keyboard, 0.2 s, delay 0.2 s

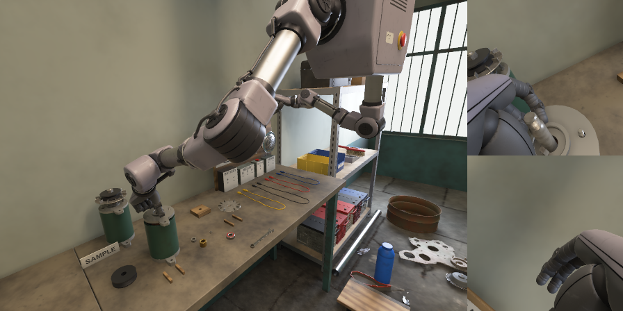R 181 128 1268, -68 65 35, -57 -76 30, 36, tips 15 22 124, 23 73 126, 5 73 125, -11 40 66, -27 38 59. L -280 392 679, 21 97 14, 70 -4 -72, 24, tips 14 -20 109, 23 -73 110, 5 -44 63, -12 -43 56, -28 -39 51. Base. Camera 556, -2 29 96, 100 6 0

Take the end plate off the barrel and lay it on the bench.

L> d1 r3 x15
